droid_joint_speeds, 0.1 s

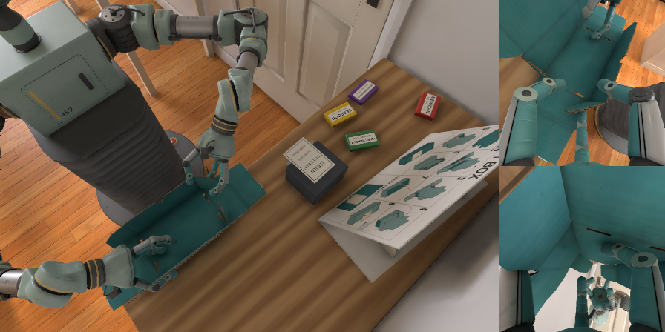R joints 67 36 -57 91 -105 71 49, 593 -58 40, 24 77 -60, -92 37 11, 71, tips 0 -45 147, 35 20 145, -39 22 147. L joints 83 53 -74 108 -93 68 -89, 516 125 75, 21 -69 -69, -58 -66 48, 58, tips 0 36 146, 31 -18 146, -33 -19 147. Torso joints 204. Base. Camera 854 57 804, -37 23 -90, 65 76 -7

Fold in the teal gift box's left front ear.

[0.00, 0.00, 0.00, 0.01, 0.00, 0.00, 0.00, 0.28, 0.000, 0.000, 0.000, 0.000, 0.000, 0.000, 0.000, 0.000, 0.000, 0.09, -0.27, -0.09, 0.10, -0.12, 0.07, -0.43, 0.60, 0.000, 0.000, 0.000, 0.000, 0.000, 0.000, 0.000, 0.000, 0.000, 0.000, 0.000, 0.000, 0.00]
